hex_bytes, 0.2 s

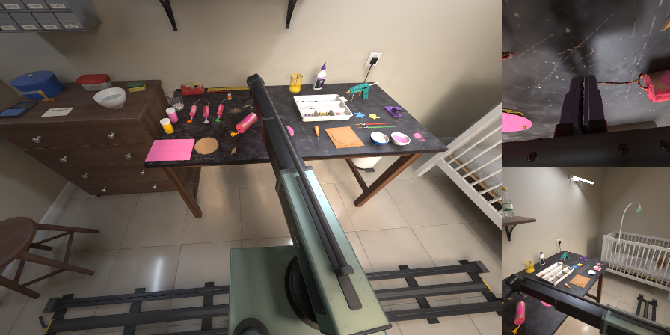R 74 577 892, 33 94 5, -8 -2 100, 2. Base. Camera 602, 0 78 62, 100 0 0

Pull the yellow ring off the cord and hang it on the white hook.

7F47D97F68037E47FEFFF800800800
